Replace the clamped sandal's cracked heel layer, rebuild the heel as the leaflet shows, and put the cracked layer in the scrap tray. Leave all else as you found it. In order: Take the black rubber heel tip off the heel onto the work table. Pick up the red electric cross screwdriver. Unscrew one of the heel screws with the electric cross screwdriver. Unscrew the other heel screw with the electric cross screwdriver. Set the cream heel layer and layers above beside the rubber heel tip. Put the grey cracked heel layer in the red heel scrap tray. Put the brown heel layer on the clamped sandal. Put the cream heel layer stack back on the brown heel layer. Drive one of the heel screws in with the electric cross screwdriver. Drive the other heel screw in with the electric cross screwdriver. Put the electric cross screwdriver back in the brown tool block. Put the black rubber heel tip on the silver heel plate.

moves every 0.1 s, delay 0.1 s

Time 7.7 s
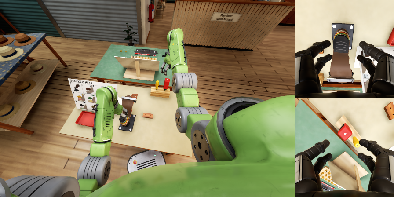C557 R537634404500600500424500435065t518459646i518540646m482540646r482460646e539586328 L448658318500600500401500514063t518540647i518461646m482461646r482539646e447617243

hold
hold
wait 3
R502509496500502500500 Lt500499500
R503521494500503500500
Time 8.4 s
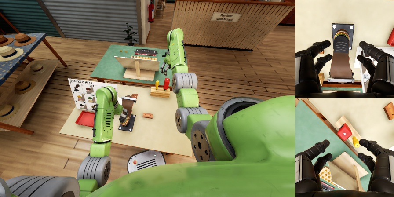C557 R537634404500600500424500435065t518459646i518540646m482540646r482460646e539586328 L448658317500600500401500514063t518540647i518461646m482461646r482539646e447617243

R505535491500505500500
R505543491501505500500e503526489 L500500500
R504545493501504500500e502525492 L502506502e500499503
R501541496t500503500i500497500m500497500r500503500 L505512504
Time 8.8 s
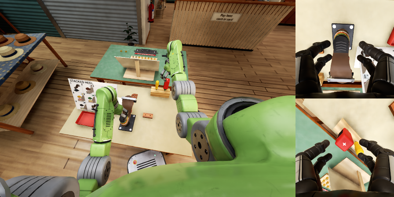C557 R539651401500600500419500441065t518459646i518540646m482540646r482460646e540595324 L448659318500600500401500514062t518539647i518461646m482461646r482539646e447617243

R500537498t500508500i500492500m500492500r500508500 L507519507501501500500
R499533499t500501500i500498500m500498500r500502500 L507523508501501500500
R499531499t500508499i500489499m500489499r500511499 L504521504
R500529499t500502500i500498500m500498500r500502500 L501515500
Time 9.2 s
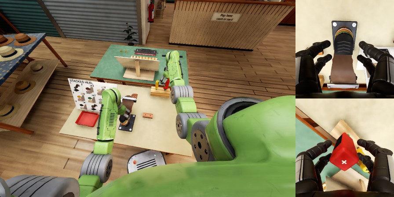C557 R540667401500600500419500442056t518463647i518536646m482536646r482464646e541603323 L451667321500600500401500515062t518539647i518461646m482461646r482539646e448620245

R500526498t500505500i500495500m500495500r500505500 L500508498
R500520498i500499500m500499500r500501500
R499511498t500510498i500485497m500485497r500515497
Rt500502500i500498500m500498500r500502500
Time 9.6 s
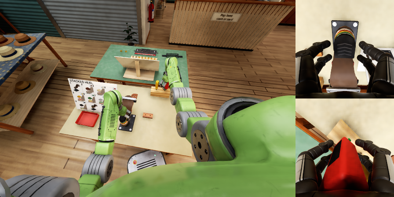C557 R540677401500600500419500442046t518469646i518531646m482531646r482469646e541607323 L452670321500600500401500515062t518539647i518461646m482461646r482539646e448623245

Rt500504499i500494499m500494499r500506499
Rt500500502i500501502m500501502r500499502 Lt500497500i500503500m500503500r500497500
Rt500503501i500497501m500497501r500503501 Lt500492500i500508500m500508500r500492500
Rt500503501i500497501m500497501r500503501 Lt500488500i500512500m500512500r500488500
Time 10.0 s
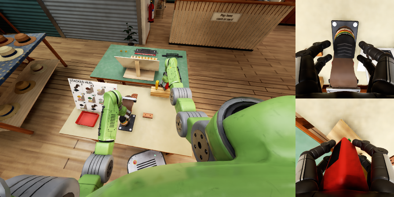C557 R540678401500600500419500442035t518473646i518525646m482525646r482475646e541607323 L452670321500600500401500515060t518538647i518462646m482462646r482538646e448623245

R500499498t500505500i500496500m500496500r500504500 Lt500496500i500504500m500504500r500496500
Rt500505500i500495500m500495500r500505500 Lt500495499i500507499m500507499r500493499
Rt500505500i500495500m500495500r500505500 Lt500492497i500512497m500513497r500489497
Rt500506500i500501500m500499500r500499500 Lt500487497i500518496m500518496r500483496
Rt500509497i500487496m500488496r500513496 Li500516496
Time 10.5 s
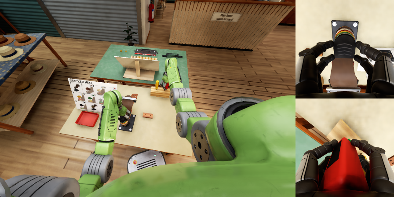C557 R540678401500600500419500442027t518478647i518521647m482521647r482479647e541607323 L452670321500600500401500515045t518530646i518469646m482469646r482530646e448623245

Rt500518492i500474488m500475488r500526488 Lt500489497
Rt500520490i500468484m500469484r500530485
Ri500470485m500470485r500528486
Rt499519491i500470485r500528486
